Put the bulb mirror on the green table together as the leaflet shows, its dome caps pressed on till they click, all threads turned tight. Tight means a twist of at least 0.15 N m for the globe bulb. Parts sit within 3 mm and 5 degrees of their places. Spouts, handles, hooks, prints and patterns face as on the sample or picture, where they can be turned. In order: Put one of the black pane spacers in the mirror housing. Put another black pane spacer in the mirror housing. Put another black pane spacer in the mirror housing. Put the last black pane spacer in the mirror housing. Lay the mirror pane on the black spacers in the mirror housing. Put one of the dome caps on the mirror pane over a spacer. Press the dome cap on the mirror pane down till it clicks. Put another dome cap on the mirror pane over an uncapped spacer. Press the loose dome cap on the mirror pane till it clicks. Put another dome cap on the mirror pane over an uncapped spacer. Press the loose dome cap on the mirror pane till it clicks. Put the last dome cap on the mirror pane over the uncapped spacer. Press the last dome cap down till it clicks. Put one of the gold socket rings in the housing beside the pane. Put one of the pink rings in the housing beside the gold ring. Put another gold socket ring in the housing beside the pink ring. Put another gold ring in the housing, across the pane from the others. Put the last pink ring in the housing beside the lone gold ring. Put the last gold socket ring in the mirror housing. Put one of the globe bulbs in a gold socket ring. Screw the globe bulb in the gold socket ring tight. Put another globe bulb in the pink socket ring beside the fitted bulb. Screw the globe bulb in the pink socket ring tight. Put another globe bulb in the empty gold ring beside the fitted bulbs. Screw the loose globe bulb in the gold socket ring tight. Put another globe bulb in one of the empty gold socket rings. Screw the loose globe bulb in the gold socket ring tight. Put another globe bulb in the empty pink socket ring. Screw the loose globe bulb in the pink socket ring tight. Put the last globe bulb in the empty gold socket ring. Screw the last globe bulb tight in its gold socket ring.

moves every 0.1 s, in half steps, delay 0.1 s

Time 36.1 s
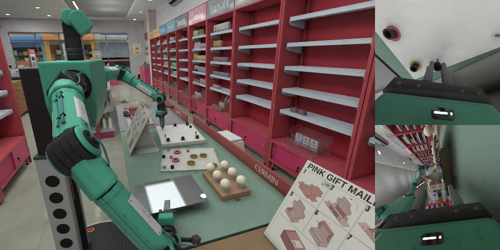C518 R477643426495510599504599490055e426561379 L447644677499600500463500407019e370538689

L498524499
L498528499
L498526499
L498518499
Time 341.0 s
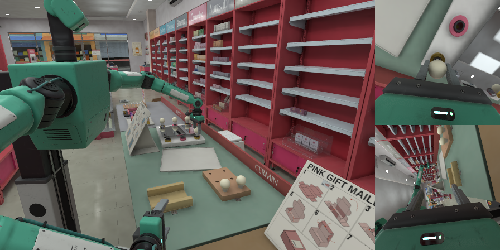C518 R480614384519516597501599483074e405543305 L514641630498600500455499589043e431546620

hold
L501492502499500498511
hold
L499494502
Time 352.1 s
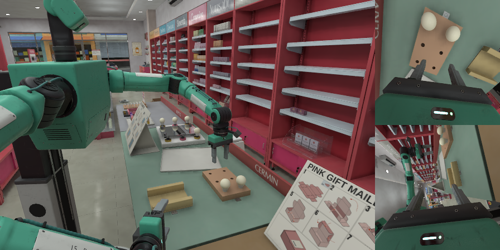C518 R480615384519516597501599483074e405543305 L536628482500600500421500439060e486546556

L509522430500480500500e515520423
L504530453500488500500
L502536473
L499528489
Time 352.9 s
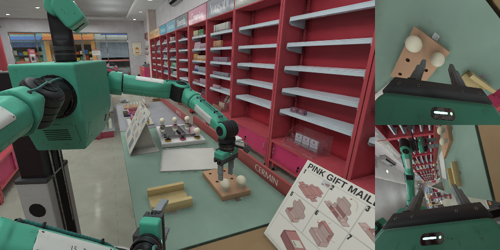C518 R480614384519516597501599483074e405543305 L538636470500600500428500431060e488552543

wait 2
L497498503
hold
L499498504
hold
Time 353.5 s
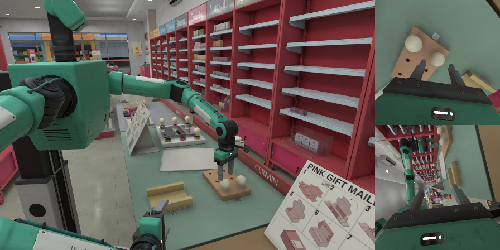C518 R480614384519516597501599483074e405543305 L538636470500600500428500431060e488552543

hold
L498514501
L498528499
L498538499
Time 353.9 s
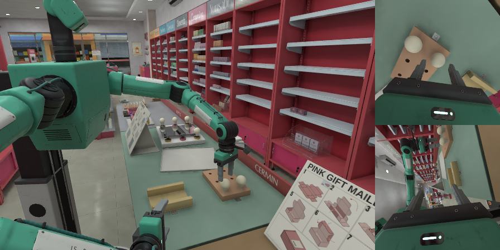C518 R480614384519516597501599483074e405543305 L538639470499600500428500431060e487554542

L499540502
L499538502
L499528502
L498516501
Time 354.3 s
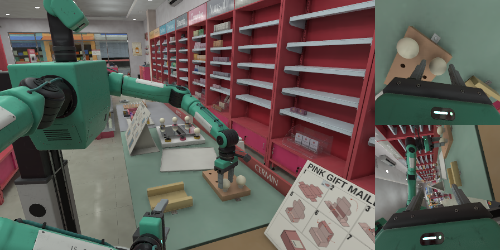C518 R480614384519516597501599483074e405543305 L538648470499600500428500431060e487559540

hold
hold
L497498503500500500495
hold
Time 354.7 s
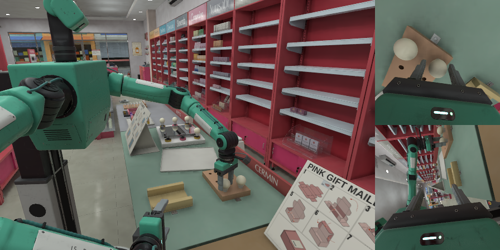C518 R480614384519516597501599483074e405543305 L539648470500600500428500431055e487560540

L498498501500500500495
hold
L498498501500500500495
hold
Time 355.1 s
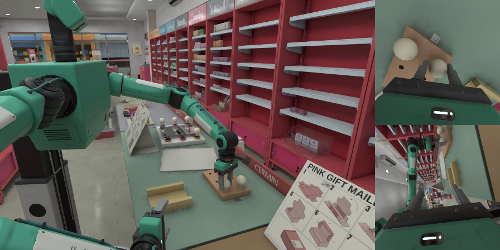C518 R480614384519516597501599483074e405543305 L539648470499600500428500431045e487560540

L498498501500500500495
hold
L498498501500500500495
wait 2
L498480501e502486499
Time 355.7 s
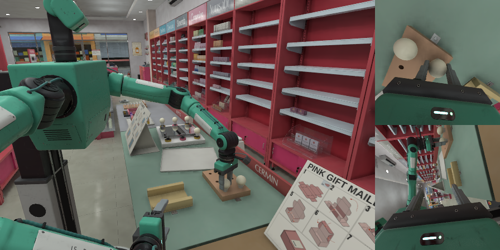C518 R480614384519516597501599483074e405543305 L538648470499600500428500431044e487560539

L497462503e505474504
L499446504
L497438503
L497418510
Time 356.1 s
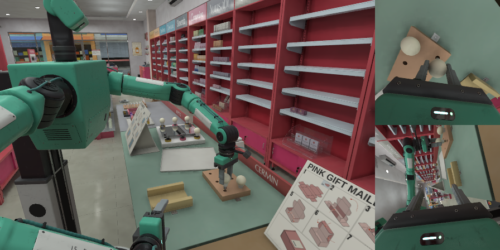C518 R480615384519516597501599483074e405543305 L539638470499600500428500431044e488553542

L492408519500498500500
L486428538500486500500e497456545
L479458556500474500500e491468558
L475482574500468500500e482484572
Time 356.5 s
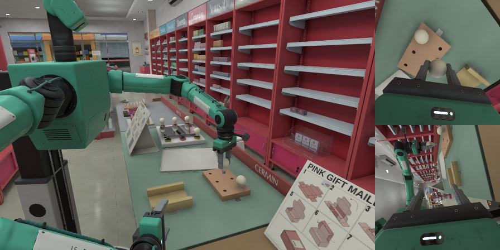C518 R480615384519516597501599483074e405543305 L536623477500600500435500424044e487544553

L472496584499464502500e477496577
L471500587499464502500e472494579
L471502589500464500500e472494573
L471500589500464500500
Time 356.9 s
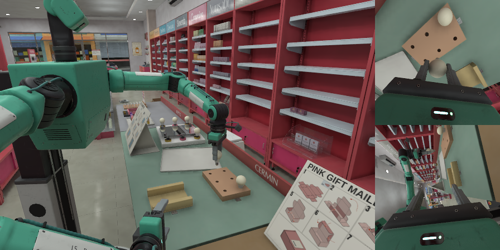C518 R480615384519516597501599483074e405543305 L530623496500600500458500409044e481542570

L469500587500464500500
L469502587500464500500
L471504589500464500500e456494568
L471502589499464502500
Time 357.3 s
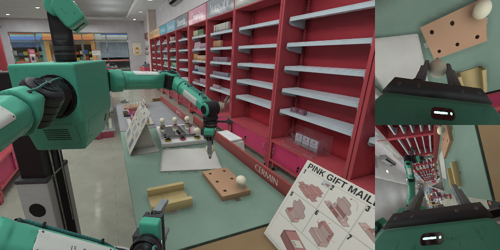C518 R480615384519516597501599483074e405543305 L523624517500600500488500401044e471541587

L471500587499464502500
L471502587500464500500
L471502587500464500500
L471502589500464500500e447496551
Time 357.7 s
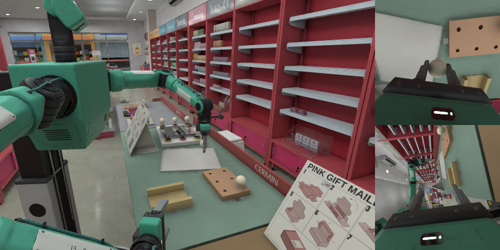C518 R480614384519516597501599483074e405543305 L518624533500600499512499401044e459541601

L471502589500464500500e446490548
L471502587500464500500
L471502587500462500500
L471502587502462501500
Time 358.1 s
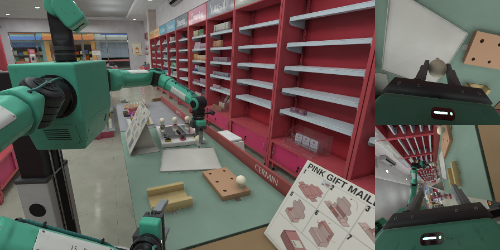C518 R480614384519516597501599483074e405543305 L511625555500600500543500410044e446540612

L469502587499464502500
L471502587499464502500
L471502587500464500500e441496530
L471502587501464498500e444490527
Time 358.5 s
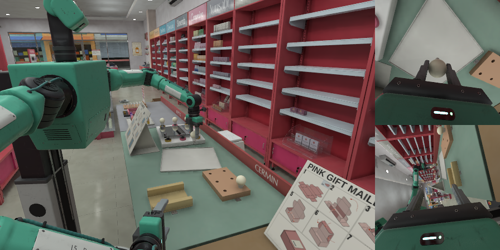C518 R480614384519516597501599483074e405543305 L505626574500600499566500425044e432540620

L471502587500464500500
L471500587500464500500
L472500586502464501500
L471502587502464501500
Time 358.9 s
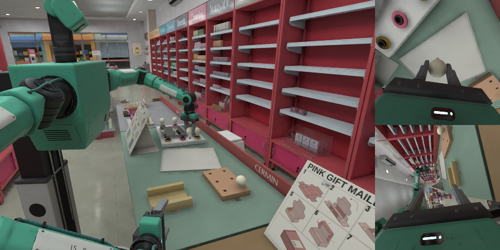C518 R480614384519516597501599483074e405543305 L499627593500600500584500445044e419539625

L471502587500464500500
L472502586500464500500
L472502584500464500500
L475504576500464500500
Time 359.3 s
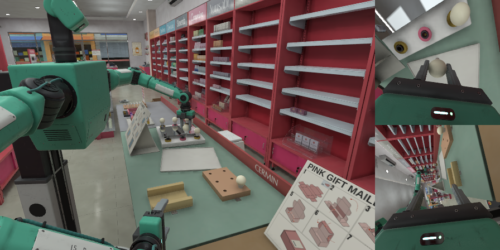C518 R480614384519516597501599483074e405543305 L493627609500600500594500467044e408539627

L476508566500466500500
L482512553500474500500
L485514543502482501500
L489522530502490501500e502496501
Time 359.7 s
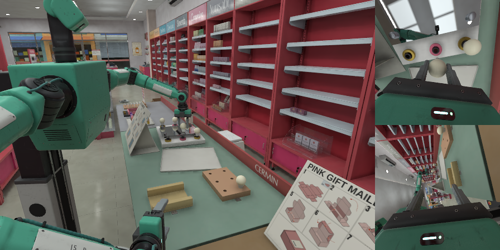C518 R480614384519516597501599483074e405543305 L489630622499600500599500487044e404539628

L492526520
L495516509
hold
L498498499
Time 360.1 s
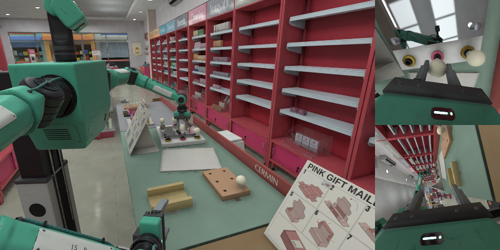C518 R480614384519516597501599483074e405543305 L488634625499600500599501489044e404539628

hold
L498500499
L499506498
L499514496
L499516498
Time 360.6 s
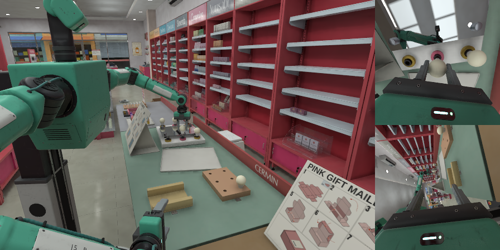C518 R480614384519516597501599483074e405543305 L488636624499600500599501488044e405539628

L498516499
L498514499
L498514499
L498508499
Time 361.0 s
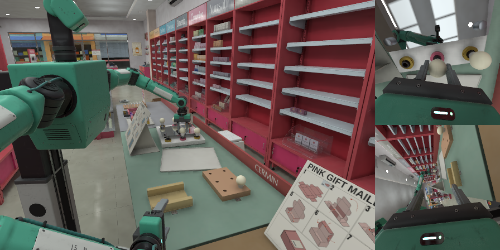C518 R480614384519516597501599483074e405543305 L488639624499600500599501489044e407540627

hold
hold
L498504501500524500500
L498504501500550500500
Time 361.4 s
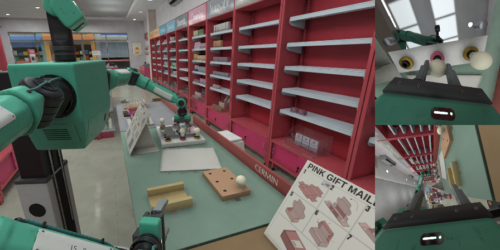C518 R480614384519516597501599483074e405543305 L488639624499600500597501477044e407540627

L498504501500576500500
L498504501500594500500
L498504501500602500500
L498504501500604500500e506496500
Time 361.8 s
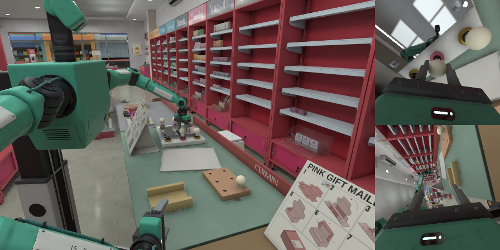C518 R480614384519516597501599483074e405543305 L488639624499600500568501426044e407541627

L498504501500604500500
L498504501500604500500
L498502501500606500500
L498502501498606499500
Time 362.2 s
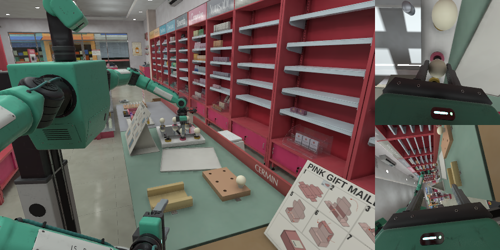C518 R480614384519516597501599483074e405543305 L489639624499600500487500401044e407540627

L498502501498604499500
L497502503500604500500
L497502503500604500500e506498500
L497502503498604499500
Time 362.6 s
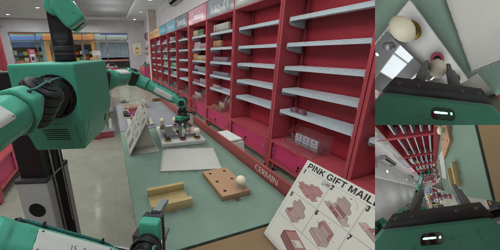C518 R480614384519516597501599483074e405543305 L488639624499600500421499439044e407540627

L497502503498604499500
L497502503500604500500
L499502504501604498500
L499502504501604498500
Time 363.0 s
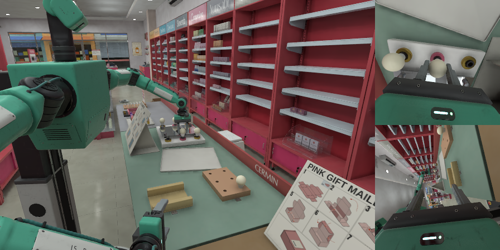C518 R480614384519516597501599483074e405543305 L488639624499600499400499502044e407541627

L499502504501604498500e508496500
L499500504501604498500
L499500504501606498500
L499500504501602498500
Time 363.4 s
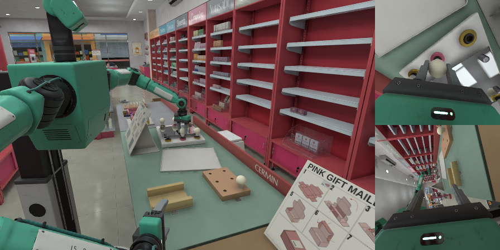C518 R480614384519516597501599483074e405543305 L488639624498600500430499571044e407540627

L499500504499584498500
L499500504499564498500
L499500502499536498500
hold
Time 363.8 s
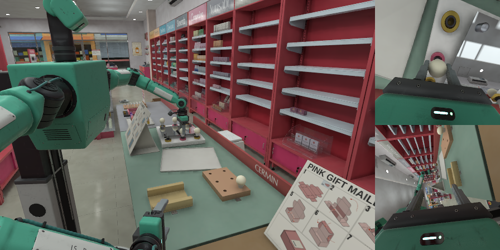C518 R480614384519516597501599483074e405543305 L488639624499600500470500596044e407541627

hold
L499500502500502500510
hold
L499500502
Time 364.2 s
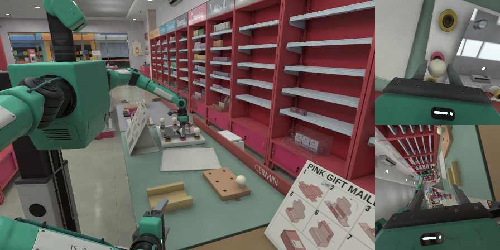C518 R480614384519516597501599483074e405543305 L488640624498600500472499596054e407541627

hold
L498496499498496499500
L499496498500474500500
L498498499500448500500
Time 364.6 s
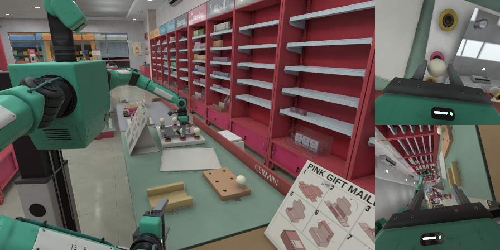C518 R480614384519516597501599483074e405543305 L488639624498600500464500593054e407541627

L498500499500422500500
L498498499500402500500e506498500
L498498499500394500500
L500498500502392501500
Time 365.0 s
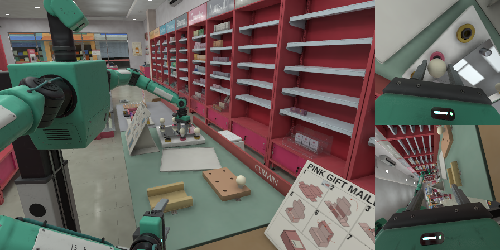C518 R480614384519516597501599483074e405543305 L488640624499600499409499541054e407540627

L498500499502392501500
L498498499500392500500
L498498499500392500500e502496501
L498498499500392500500
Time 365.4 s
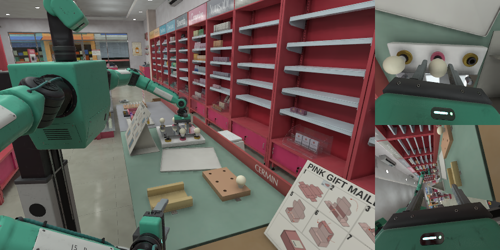C518 R480614384519516597501599483074e405543305 L488640624499600500404499471054e407540627

L498496499500392500500
L498498499499390502500
L498498499499392502500
L498498499500392500500e502496501
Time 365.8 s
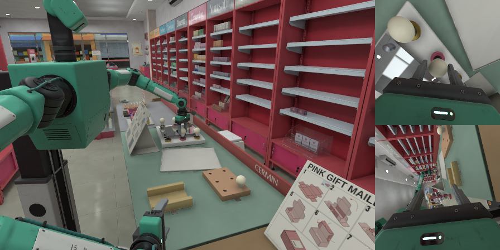C518 R480614384519516597501599483074e405543305 L488640624499600499456499410054e407541627

L498498499500392500500
L498498499500392500500
L498500499500392500500
L498498499500392500500
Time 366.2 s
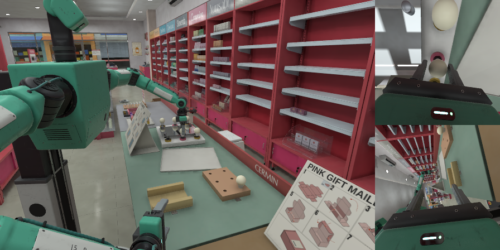C518 R480614384519516597501599483074e405543305 L488640624500600500535500406054e407541627

L498498499499390502500
L498498499499392502500e506496500
L498498499500392500500
L498498499500392500500
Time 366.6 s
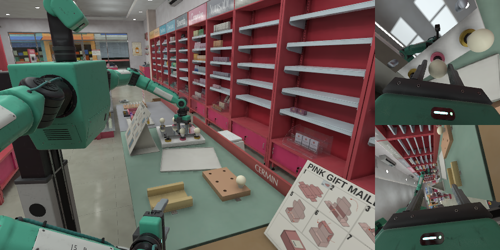C518 R480614384519516597501599483074e405543305 L488640624499600500596501471054e407540627

L496498499500392500500
L498498499502394501500
L498498499502412501500
L500498500500436500495
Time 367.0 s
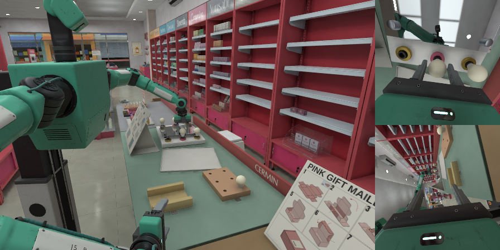C518 R480614384519516597501599483074e405543305 L488640624499600501594501535054e407541627

L498500499498464499500e506494500
hold
hold
hold
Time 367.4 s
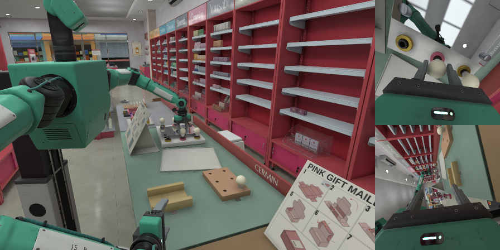C518 R480614384519516597501599483074e405543305 L488640624499600500587501550049e407540627

L498498499500500500495
hold
L499498502502500501495
hold
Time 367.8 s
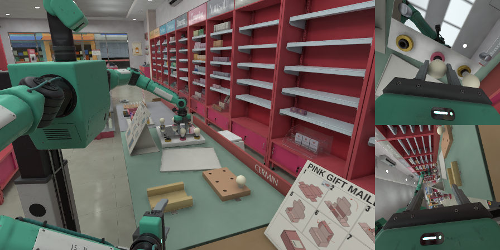C518 R480614384519516597501599483074e405543305 L488640624499600500587501550044e408540627

L500498500501514498495
L500498500501538498500
L500498500500564500500
L500498500499590498500
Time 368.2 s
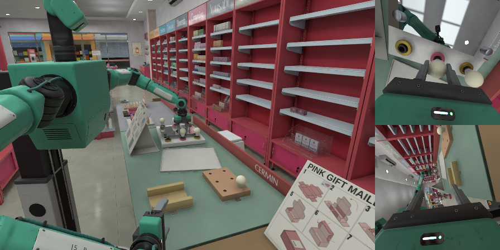C518 R480614384519516597501599483074e405543305 L488640624499600500599501516044e407540627

L500498500499604498500
L498498499501608498500
L498498499501608498500
L498498499498608499500
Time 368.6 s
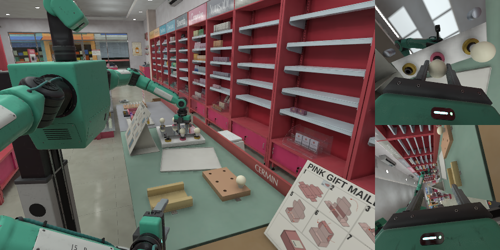C518 R480614384519516597501599483074e405543305 L488640624499600500580501440044e407541627

L498498499498608499500e502496501
L498498501499608498500
L498498501499608498500
L498498501498608499500
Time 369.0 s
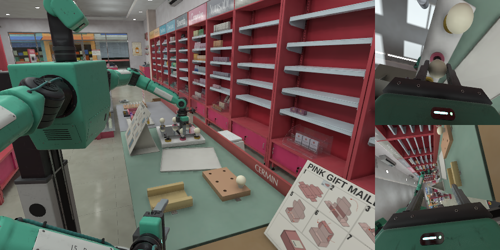C518 R480614384519516597501599483074e405543305 L489640624499600500521500402044e407541627

L498496501498608499500
L498496501498610499500e506498500
L497496503498608499500
L497496503498608499500
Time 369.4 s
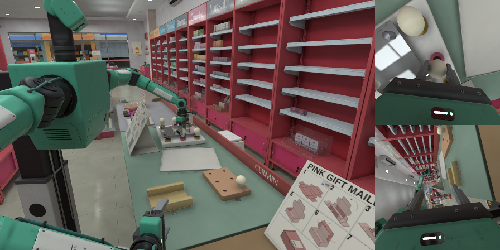C518 R480614384519516597501599483074e405543305 L489640624500600500435499424044e407540627

L497496503500608500500
L497496503500608500500
L497496503500608500500e506496500
L499496504500608500500
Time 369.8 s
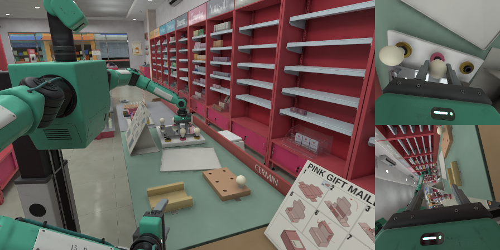C518 R480614384519516597501599483074e405543305 L488640624499600499401499485044e407540627

L499496504500608500500
L499496504501608498500
L499496504501610498500
L499494504501610498500
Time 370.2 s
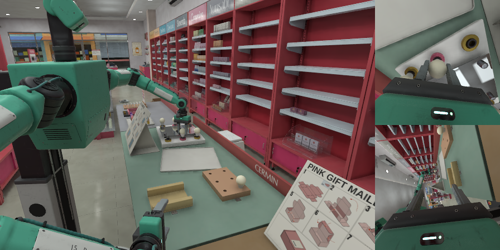C518 R480614384519516597501599483074e405543305 L488640624498600500422499562044e407541627

L499494504501598498500
L501494504499576498500e504492501
L501494504499550498500
hold
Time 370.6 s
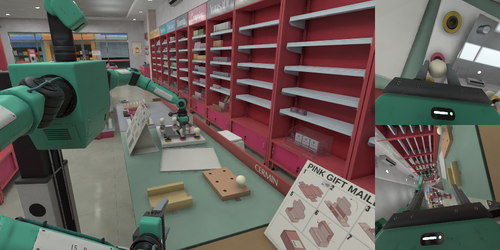C518 R480614384519516597501599483074e405543305 L488640624498600500469500595044e408540627

hold
L501494502501500498500
hold
hold
L501494502500500500511
